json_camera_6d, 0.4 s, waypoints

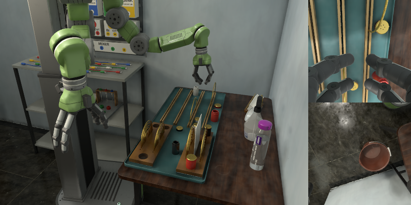R -207 90 766, 0 89 45, 61 -36 70, 126, tips 18 -74 147, 18 74 147, -18 74 147, -18 -74 147. L 263 -115 1402, 14 91 39, 93 1 -36, 14, tips 18 15 146, 18 -15 146, -18 -15 146, -18 15 147. Base. Camera 698, -1 -89 -45
{"right": {"position": [-0.207, 0.090, 0.766], "rotation": [-0.789, -0.275, 0.549, 0.614, -0.361, 0.702], "gripper": 0.126, "thumb": [0.018, -0.074, 0.147], "index": [0.018, 0.074, 0.147], "middle": [-0.018, 0.074, 0.147], "ring": [-0.018, -0.074, 0.147]}, "left": {"position": [0.263, -0.115, 1.402], "rotation": [0.332, -0.412, 0.848, 0.932, 0.006, -0.362], "gripper": 0.014, "thumb": [0.018, 0.015, 0.146], "index": [0.018, -0.015, 0.146], "middle": [-0.018, -0.015, 0.146], "ring": [-0.018, 0.015, 0.147]}, "base": [0.000, 0.000, 0.000]}

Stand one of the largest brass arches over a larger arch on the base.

{"right": {"position": [-0.207, 0.090, 0.766], "rotation": [-0.789, -0.276, 0.548, 0.614, -0.361, 0.702], "gripper": 0.126, "thumb": [0.018, -0.074, 0.147], "index": [0.018, 0.074, 0.147], "middle": [-0.018, 0.074, 0.147], "ring": [-0.018, -0.074, 0.147]}, "left": {"position": [0.335, -0.133, 1.484], "rotation": [0.332, -0.427, 0.841, 0.930, 0.002, -0.367], "gripper": 0.014, "thumb": [0.018, 0.016, 0.147], "index": [0.018, -0.015, 0.147], "middle": [-0.018, -0.015, 0.146], "ring": [-0.018, 0.015, 0.147]}, "base": [0.000, 0.000, 0.000]}
